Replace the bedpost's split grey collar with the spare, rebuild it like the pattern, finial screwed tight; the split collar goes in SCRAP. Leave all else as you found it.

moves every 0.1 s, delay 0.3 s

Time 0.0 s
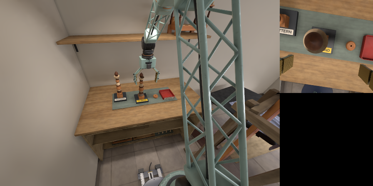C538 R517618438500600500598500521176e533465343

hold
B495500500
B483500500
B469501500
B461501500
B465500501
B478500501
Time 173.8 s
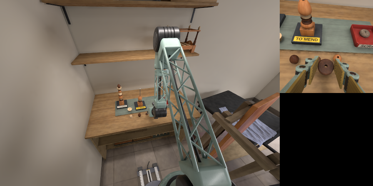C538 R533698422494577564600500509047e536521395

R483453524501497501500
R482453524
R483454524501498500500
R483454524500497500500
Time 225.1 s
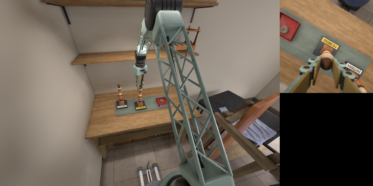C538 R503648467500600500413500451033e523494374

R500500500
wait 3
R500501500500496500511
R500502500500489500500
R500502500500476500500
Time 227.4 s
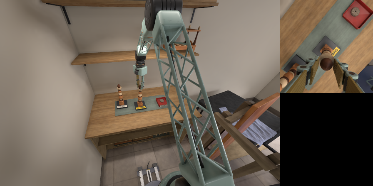C538 R503648467500600500574500433044e523494374

R501500500500459500500
R501500500500458500500
R499500500500458500500
R500500500500458500500
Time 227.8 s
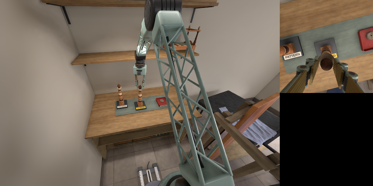C538 R503648467500600500599500488044e523494374

R500500500500458500500
R500500500500458500500
R500500500500458500500
R500500500500458500500
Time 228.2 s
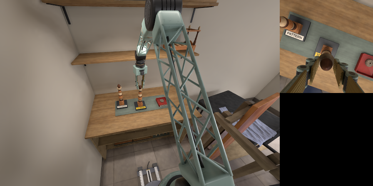C538 R503648467500600500588500547044e523494374

R500500500500458500500
R500500500500458500500
R500500500500458500500
R500500500500459500500
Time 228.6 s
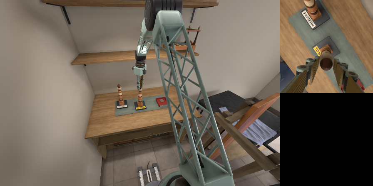C538 R503648467500600500545500590044e523494374

R500500500500458500500
R500500500500458500500
R500500500500458500500
R500500500500458500500
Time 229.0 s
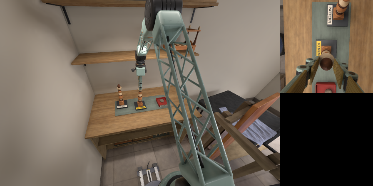C538 R503648467500600500485500599044e523494374

R500500500500458500500
R500500500500458500500
R500500500500459500500
R500500500500461500500
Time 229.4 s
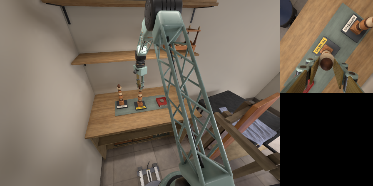C538 R503648467500600500431500572044e523494374

R500500500500464500485
R500500500500477500500
R500500500500496500500
R500500500500516500500
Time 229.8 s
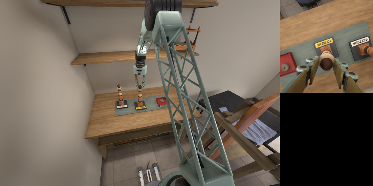C538 R503648467500600500402500521044e523494374

R500500500500531500500
R500500500500540500500
R500500500500543500495
R500500500500543500500
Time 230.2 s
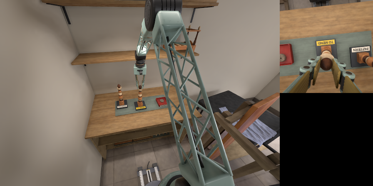C538 R503648467500600500400500510033e523494374

R500500500500542500500
R500500500500542500500
R500500500500542500500
R500500500500542500500
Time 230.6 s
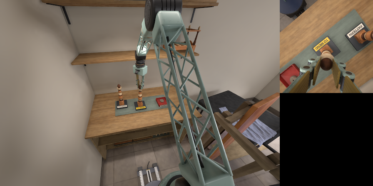C538 R503648467500600500423500564033e523494374

R500500500500542500500
R500500500500542500500
R500500500500542500500
R500500500500542500500
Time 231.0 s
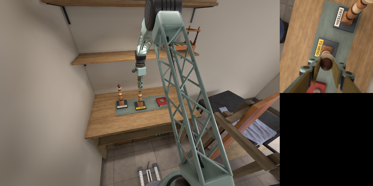C538 R503648467500600500474500597033e523494374

R500500500500542500500
R500500500500542500500
R500500500500542500500
R500500500500542500500
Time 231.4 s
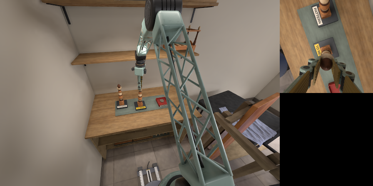C538 R503648467500600500534500594033e523494374

R500500500500542500500
R500500500500542500500
R500500500500542500500
R500500500500542500500
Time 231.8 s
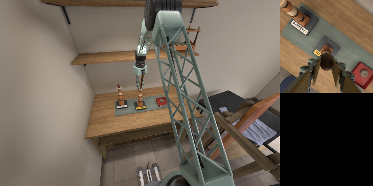C538 R503648467500600500582500557033e523494374

R500500500500542500500
R500500500500542500500
R500501500500542500500
R500501500500542500500
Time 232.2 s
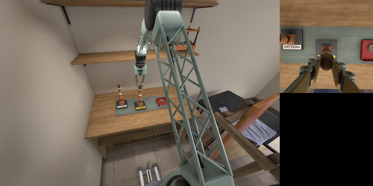C538 R503648467500600500600500492033e523494374

R500501500500542500500
R500501500500542500500
R500501500500542500500
R500501500500542500500
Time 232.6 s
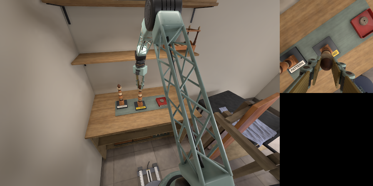C538 R503648467500600500581500442033e523494374

R500501500500542500500
R500501500500542500500
R500501500500542500500
R500501500500542500500
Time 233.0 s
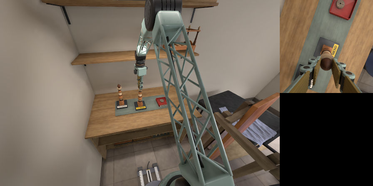C538 R503648467500600500533500406033e523494374

R500501500500542500500
R500501500500542500500
R500501500500542500500
R500501500500541500500
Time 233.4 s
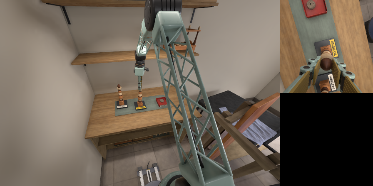C538 R503648467500600500473500404033e523494374

R500501500500537500500
R500501500500530500500
R500501500500517500500
hold
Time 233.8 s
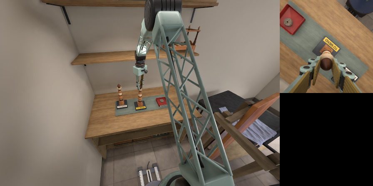C538 R503648467500600500423500437033e523494374

hold
R500500500500495500511
R500500500500489500500
R500500500500476500500
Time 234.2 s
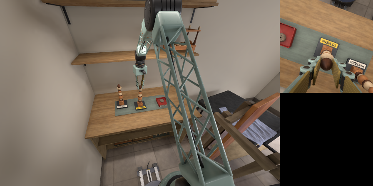C538 R503648467500600500408500461033e523494374

R500500500500464500500
R500500500500459500500
R500500500500458500500
R500500500500458500500
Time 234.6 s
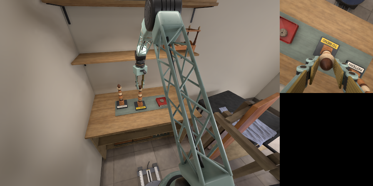C538 R503648467500600500416500446044e523494374

R500500500500458500500
R500500500500458500500
R500500500500458500500
R500500500500458500500
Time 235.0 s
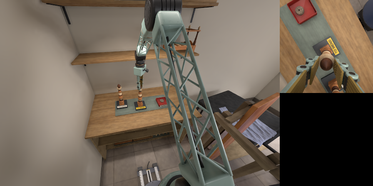C538 R503648467500600500469500405044e523494374

R500500500500458500500
R500500500499458500500
R500500500499458500500
R500501500500458500500
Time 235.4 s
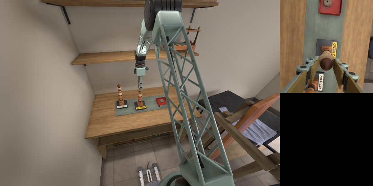C538 R503648467500600500522500403044e523494374

R500500500500458500500
R500500500500458500500
R500500500500458500500
R500500500500458500500
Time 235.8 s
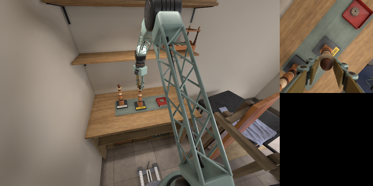C539 R503649467500600500574500433044e523494374

R500499500500458500500
R500500500500458500500
R500500500500458500500
R500500500500459500500
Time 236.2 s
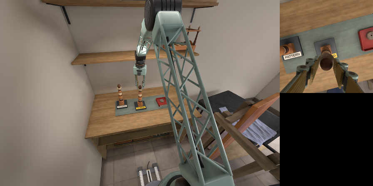C538 R503648467500600500599500488044e523494374

R500500500500459500500
R500500500500458500500
R500500500500458500500
R500500500500458500500
